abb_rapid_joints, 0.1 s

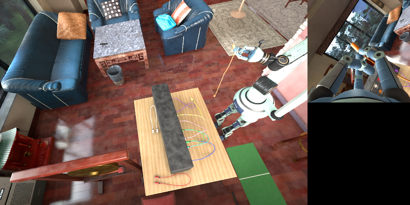R joints -15 -47 138 -107 57 -76, 303 -135 636, 75 -64 16, 12 -10 -99, 14, tips 0 28 102, 7 4 146, -7 5 146. Torso joints 304. Base. Camera 932 465 1254, -4 -51 -86, -97 24 -9
MoveAbsJ [-14.6,-46.5,137.8,-106.9,57.0,-76.0], vmax, fine, tool0;
g_MoveTo 13.5;
Set_thumb [0.0,28.3,101.9];
Set_index [6.7,4.2,145.8];
Set_middle [-6.7,4.6,145.9];
Set_torso [304.4];
Set_base [0.0,0.0,0.0];

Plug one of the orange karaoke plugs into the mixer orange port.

g_MoveTo 17.7;
Set_thumb [0.0,28.2,101.9];
Set_index [-11.0,2.6,135.8];
Set_middle [11.0,3.2,136.1];
Set_base [0.1,-0.1,0.0];
